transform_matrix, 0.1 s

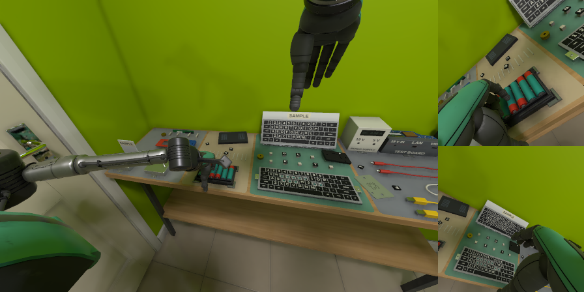R 494 50 338, 0 0 -100, 100 0 0, 96, tips 15 -12 123, 21 106 124, 4 106 125, -13 107 122, -28 104 102. L 468 272 33, 1 1 -100, -98 -21 -2, 54, tips 15 0 124, 15 -94 125, 6 -44 74, -10 -40 66, -21 -39 59. Base. Camera 166 41 449, 69 41 -60, 45 -89 -9
right matrix: 0.000 1.000 0.002 0.494 1.000 0.000 0.000 0.050 0.000 0.002 -1.000 0.338; gripper: 0.096; thumb: 0.015 -0.012 0.123; index: 0.021 0.106 0.124; middle: 0.004 0.106 0.125; ring: -0.013 0.107 0.122; little: -0.028 0.104 0.102
left matrix: 0.212 -0.977 0.014 0.468 -0.977 -0.212 0.009 0.272 -0.006 -0.016 -1.000 0.033; gripper: 0.054; thumb: 0.015 0.000 0.124; index: 0.015 -0.094 0.125; middle: 0.006 -0.044 0.074; ring: -0.010 -0.040 0.066; little: -0.021 -0.039 0.059
base: 0.000 0.000 0.000

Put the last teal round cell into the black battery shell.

right matrix: 0.000 1.000 0.001 0.494 1.000 0.000 0.000 0.051 0.000 0.001 -1.000 0.338
left matrix: 0.213 -0.977 0.001 0.467 -0.977 -0.213 0.008 0.273 -0.007 -0.002 -1.000 0.021; thumb: 0.015 -0.001 0.124; index: 0.016 -0.094 0.125
